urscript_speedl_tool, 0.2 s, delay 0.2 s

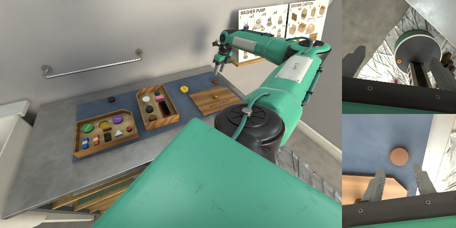R 307 473 755, 1 100 1, 80 -1 60, 49. L -516 222 -58, 0 100 0, 64 0 76, 110. Base. Head -50 50. Camera 567, -1 77 64, 100 1 0

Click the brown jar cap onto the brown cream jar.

speedl(in_tool([0.006, 0.000, 0.095, 0.00, 0.00, 0.00]), a=5) # right
rq_move(119) # right
speedl(in_tool([0.000, 0.000, 0.000, 0.00, 0.00, 0.00]), a=5) # left
rq_move(0) # left
set_base([0.000, 0.000, 0.00])
set_head([0.00, 0.00])
